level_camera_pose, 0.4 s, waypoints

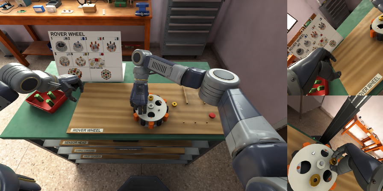R -2 541 342, -1 100 0, -9 0 -100, 21, tips 15 28 125, 24 64 126, 6 63 126, -10 40 66, -21 39 60. L -293 465 365, 0 100 0, -26 0 -96, 23, tips 15 -20 125, 15 -73 126, 7 -44 74, -10 -40 66, -21 -39 60. Base. Head 0 52. Camera 638, 0 79 61, 100 0 0
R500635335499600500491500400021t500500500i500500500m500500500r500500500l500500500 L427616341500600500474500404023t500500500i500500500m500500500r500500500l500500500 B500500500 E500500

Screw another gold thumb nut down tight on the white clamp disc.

R500635336500600500491500400004t501519494i499491496m500492496r500500496l501501496 Lm500501500l501500500
